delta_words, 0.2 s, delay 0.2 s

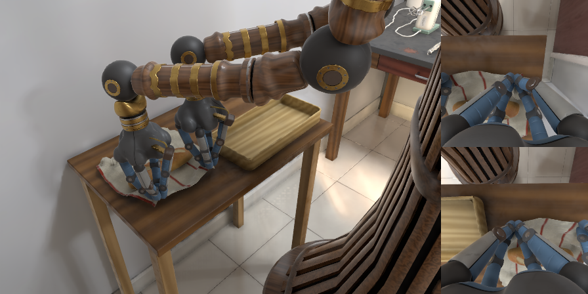R -52 618 759, 12 99 -13, -99 12 3, 2, tips 0 -8 183, 10 2 184, 0 13 183, -12 -1 181. L -177 620 644, 12 98 -13, -4 -12 -99, 0, tips 0 8 181, 11 -1 184, 1 -11 183, -13 1 181. Base. Camera 679, -2 61 79, 100 4 0

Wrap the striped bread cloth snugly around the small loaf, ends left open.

R left 23 up 18 away 31 close 2t500510495i487498494m500486493r511501495 L left 30 up 18 away 26 tipaway 0t500493496i486501493m500512494r511499495 B500500500
